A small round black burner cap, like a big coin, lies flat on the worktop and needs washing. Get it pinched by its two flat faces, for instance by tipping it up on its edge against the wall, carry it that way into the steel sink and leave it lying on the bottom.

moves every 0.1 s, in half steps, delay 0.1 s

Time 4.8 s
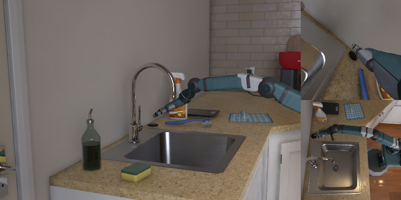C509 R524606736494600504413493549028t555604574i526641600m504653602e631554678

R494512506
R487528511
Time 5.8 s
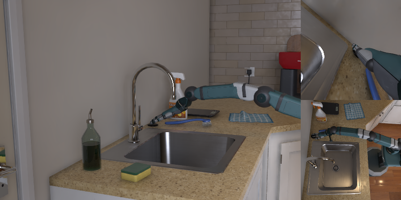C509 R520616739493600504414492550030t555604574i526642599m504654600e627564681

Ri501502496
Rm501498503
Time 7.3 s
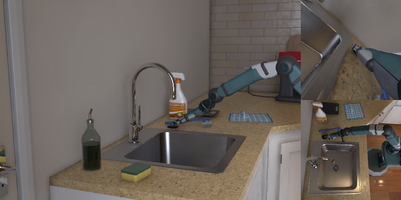C509 R549616726493600505415491551030t555604574i527643597m504655601e647530671

R510486495m500495506
R502470500m500495505
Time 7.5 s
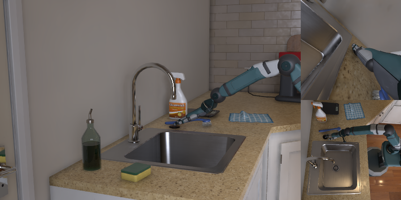C509 R551616725493600505415492552030t555604574i527643597m504654602e649528670

R487448507m500495504
R475436516498502498500m500501498
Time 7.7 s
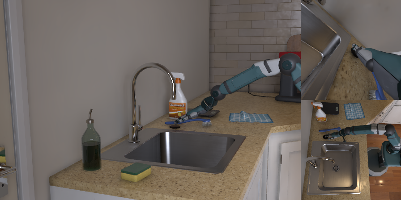C509 R551612726494600504415493552028t555604574i527643597m504649607e650528669

R462444523m500504495
R458460527498500498500
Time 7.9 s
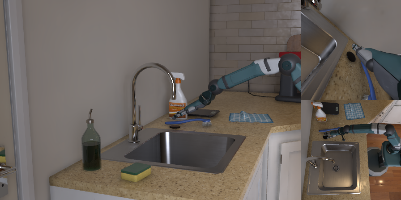C509 R548605728494600503415493552028t555604574i527643597m504650605e649528669

R462472523m500503498
R473480518
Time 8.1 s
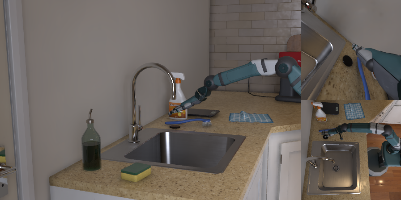C509 R543602730496600503415495552029t555604574i527643597m504652602e647531671

R485490509
Rm500500499
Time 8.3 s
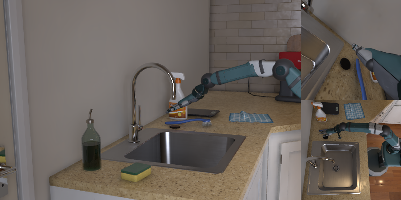C509 R541600732496600503415495552030t555604574i527643597m504654602e644534673

Rm500501498
hold
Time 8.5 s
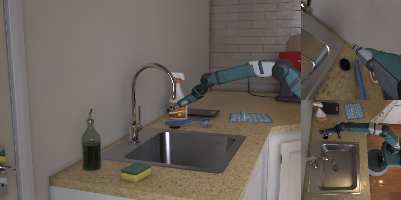C509 R540600732495600503415495552029t555604574i527643597m504653603e644534673

Rm500502497
Rt511492504i499496505m500498501
Rt523467521i497486514m500491508
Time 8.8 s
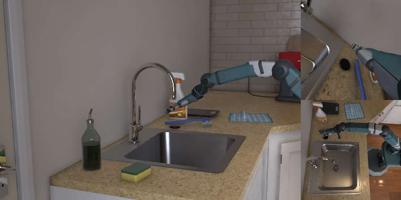C509 R540600732495600503415494552029t555604574i527643597m504652604e644534673

Rt514438539i495471523m500476516
Rt480414546i496470521m500464516
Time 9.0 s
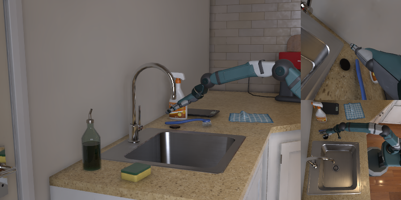C509 R540600732495600503415494552033t566595579i526639602m504647609e644534673

Rt441413531i498480512m500466510
Rt446443513i499488506
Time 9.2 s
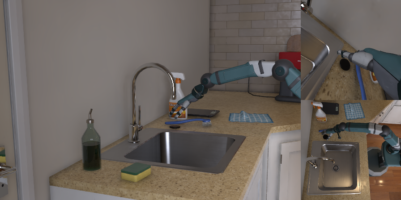C509 R540600732495600503415494552060t572548611i522618618m504627622e644534673

Rt466469499
Rt487488497
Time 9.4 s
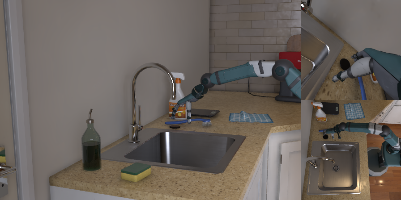C509 R540600732495600503415494552095t529499626i522610623m504608625e644534673

hold
hold
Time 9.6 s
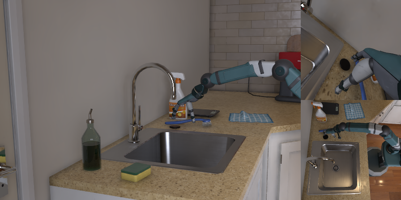C509 R540600732495600503415494552096t518489624i521606624m504607625e644534673

R496494502t499511501i500484501m500488500
R492490505
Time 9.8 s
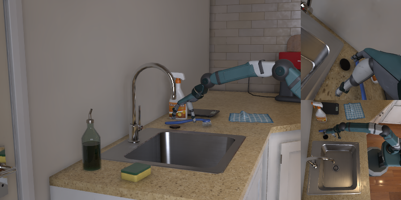C509 R540600732495600503415494552096t516488623i521606624m504607625e644534673

R487492507t499515501i500487501m500488500
R483496509t500512500i500488500m500488500
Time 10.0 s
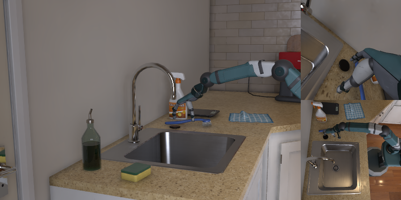C509 R539599732495600503415494552084t516496624i521593625m504598625e643535673

R481498509t500512500i500495500m500488500
R481500509t500505500i500496500m500489500
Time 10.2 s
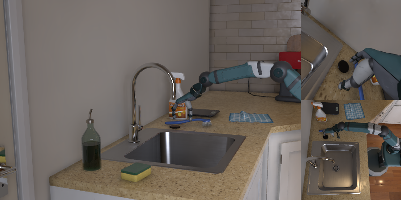C509 R538598733495600503415494552072t515504625i521588626m504592625e642536674

R481500509t500505500i500496500m500495500
R481502507t500504500m500496500
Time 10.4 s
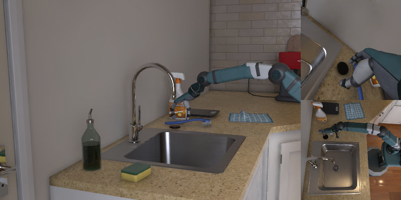C509 R536598734495600503415494552060t515509624i521585625m504584625e640539675

R481502507t500509499i500494499
R483506509t500502500i500499500
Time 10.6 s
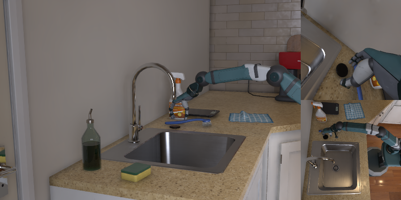C509 R534598735495600503415494552056t515511624i521581626m505582625e638541676

R485510509t500510499i500493499m500496499
R487514507t500498500i500501500m499500500
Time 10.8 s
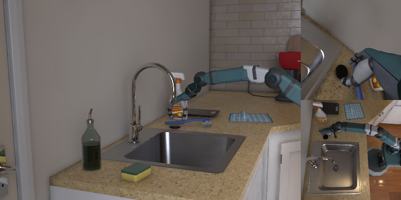C509 R532599736495600503415495552049t515516624i521579625m505580625e637544677

R492516503i500502500m500501500
R496518502
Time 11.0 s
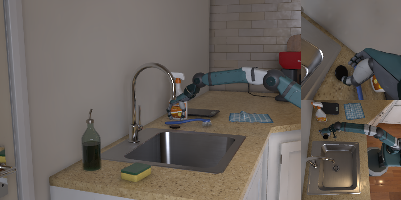C509 R531600737495600503415495552044t515519624i521576625m504578625e635546677

R498518500m500501500
R500520500
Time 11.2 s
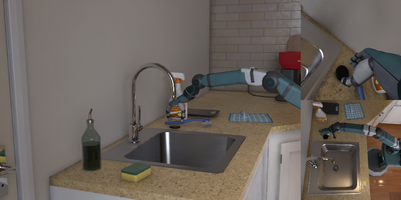C509 R530603737495600503415494552051t515514624i521580625m504580625e635547678

R500516500
R500512500
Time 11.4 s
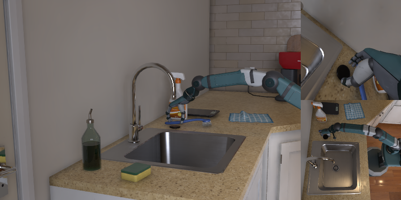C509 R530604737495600503415494552051t515514624i521580625m504580625e635547678

hold
hold
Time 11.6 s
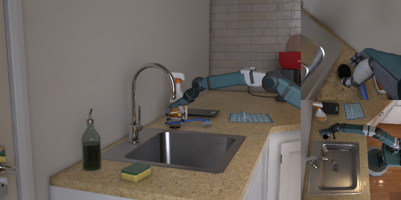C509 R530605737495600503415494552052t515514624i521580625m504580625e635547678

hold
R502510502
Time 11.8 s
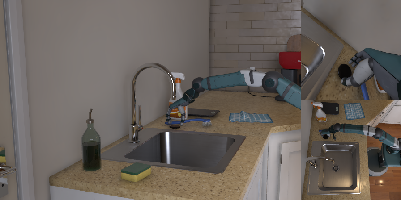C509 R530606737495600503415494552052t515514624i521580625m504580625e635547678

R504520502
R500522502496500494500
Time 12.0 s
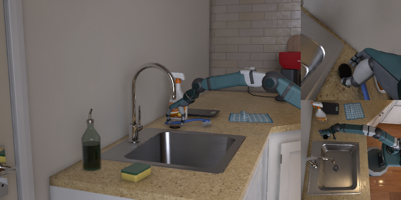C509 R530607737495600503415494552052t515514624i521580625m504580625e635547678

R496514504493500487500t500501500
Rt500506500i500496500m500498500
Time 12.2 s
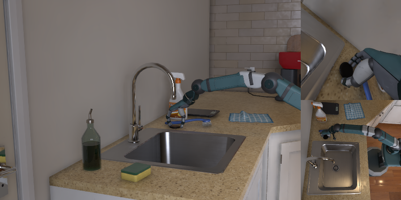C509 R530609737499600500415499552052t515514624i521581625m504581625e633551679

R498504502498500496500t500507500i500495500
R498500502t500507500m500497500
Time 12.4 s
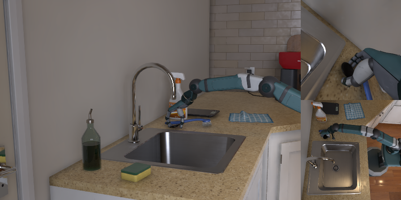C509 R530610737501600500414501552048t515517624i521579625m504580625e632553680

R496500504t500506500i500495500m500497500
R494502504t500506499i500494499m500496499
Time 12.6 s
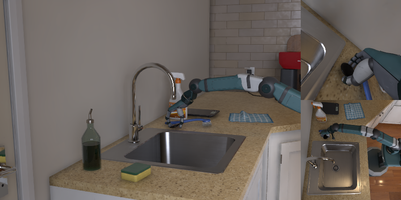C509 R529609738501600500414501552043t515520624i521577625m504578625e632554680

R496500504t501507499i500493499m500496499
R494500504t501508498i499493499m500496499
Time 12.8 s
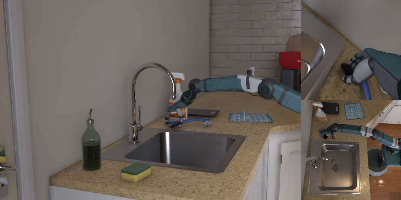C509 R529610738501600500414501552038t515523624i521575625m504576625e631555680

R496500504500500502500t501507499i499493500m500496500
R496500502502500502500t500507499i500493499m500496500
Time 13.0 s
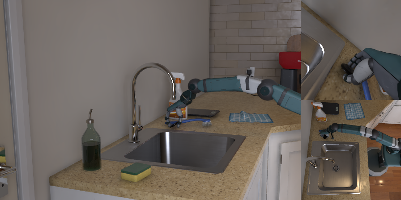C509 R528609738501600500414501552031t516527623i521571625m504573624e630556681

R496498502502500504500t500506499i500493499m500496500
R494498504504500506500t500507499i500493499m500495500
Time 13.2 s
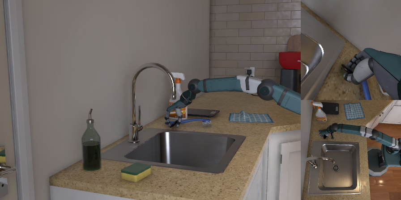C509 R528609738500600500414500552025t516530623i521568624m504571624e630556681

R496498504507500513500t500507499i500493499
R498496502511500517500t500508498i500494498m500495499
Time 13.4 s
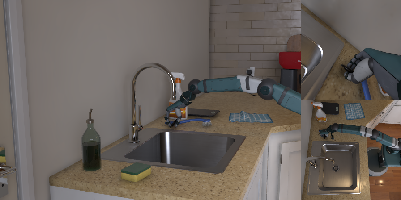C509 R527609739497600502415496552017t516534622i521564624m504568624e631556680

R500492500511500519500t501509498i500494499m500495499
R500492500511500517500t501509498i500494499m500495499
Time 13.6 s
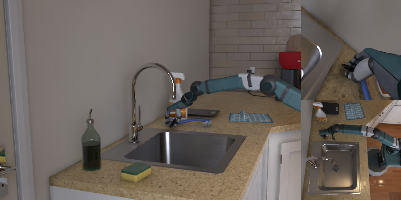C509 R527609739490599506415489552011t516537621i521561623m504565624e633551679

R502492500509500515500t501509498i500493499
R502490500509500515500t501510497i499491497m500495499
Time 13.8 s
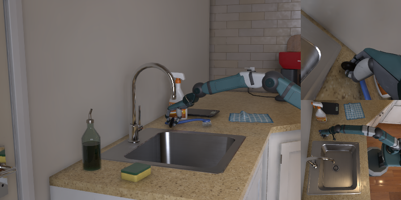C509 R526608739484598510416482551008t516539621i521561624m504564624e635547678

R502490498509500513500t501511496i499490497m500494499
Ri499490497
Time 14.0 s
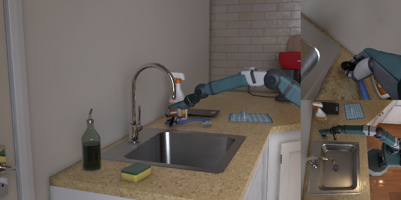C509 R526607740479597513417476550007t516539622i521560624m504563624e636544677

R500496498502500502500t501512496i500490497
Ri500489496m500495498
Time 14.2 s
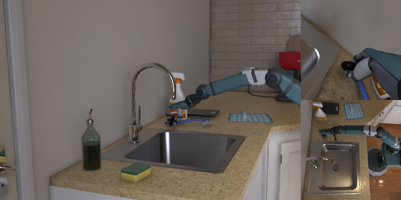C509 R526607739477596514417473550007t516539622i520560624m504562624e637543676

Rt501513495
Rm500494498
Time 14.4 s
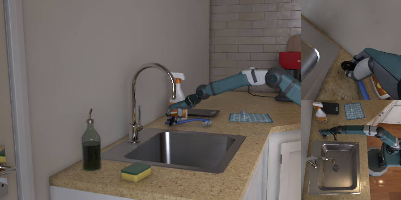C509 R526606739477596514417473550006t516539622i521560624m504562624e638543676

hold
hold
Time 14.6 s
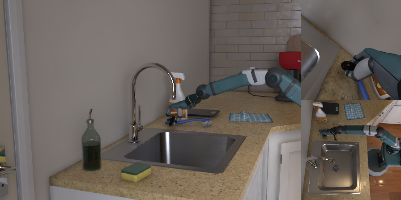C509 R526606739477596514417473550006t516539622i521560624m504561624e638543676

R500480500
R500460498
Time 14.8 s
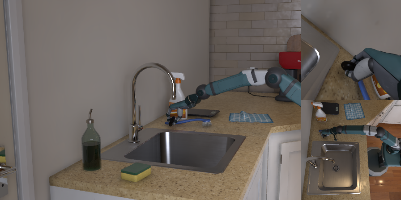C509 R526606739477596514417473550006t517539622i521560624m504561624e637543676

R499438488500498500500t500512496i499490497m501495499
R498430472498496498500
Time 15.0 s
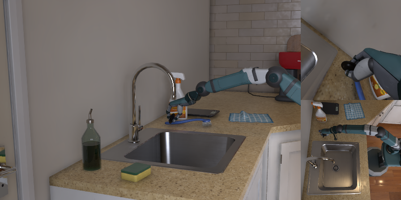C509 R526601739477596514417473550006t517539622i521560624m504561624e638542676

R492444441494492494500
R486468413493488489500
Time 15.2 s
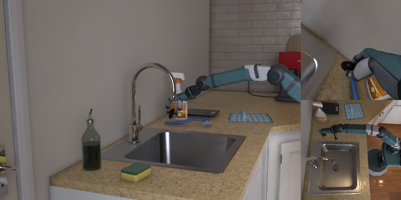C509 R526594735478597513416475548006t516539623i520559625m504561625e639539674

R484492397493484487500t500513495i500489496m500495497
R484506395493484485500
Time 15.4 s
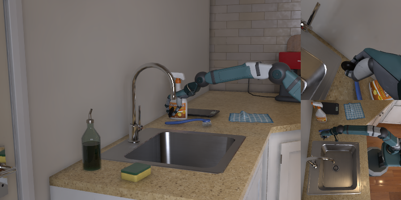C509 R525592725482598509413479545006t516539623i520559625m504561625e639537671

R484516395493484485500
R484524395495484488500
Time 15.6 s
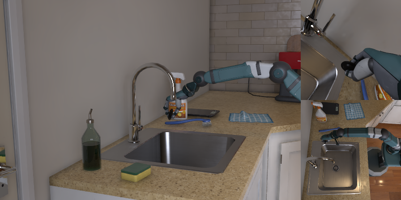C509 R523593711488599506409486539006t516539623i521559625m504561625e638536666

R486536397495484490500
R485548403495486490500
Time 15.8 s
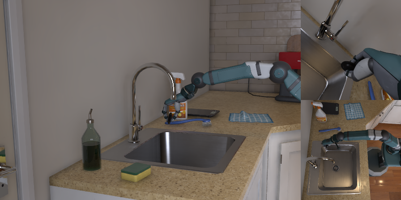C509 R522596703490599504407489535006t516539623i521559625m504561624e638536664

R486568419497488492500
R489582435498490496500
